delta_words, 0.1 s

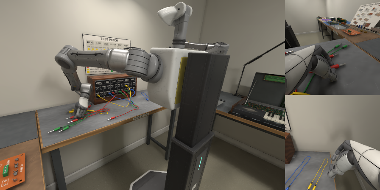R 250 117 1340, -25 97 -6, -22 0 98, 5, tips 17 35 122, 18 67 124, 7 46 80, -11 43 71. L -443 446 773, -43 84 -32, -60 0 80, 1, tips 18 -39 122, 19 -64 124, 7 -47 80, -11 -43 71. Base. Camera 451, 2 32 95, 100 -6 0

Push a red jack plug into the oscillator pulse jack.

R right 0 open 1t500500500i500500500m500501500r500501499 L up 5 near 1 tipaway 0 close 1t503474486i506528481m500500496r500500497 B500500500
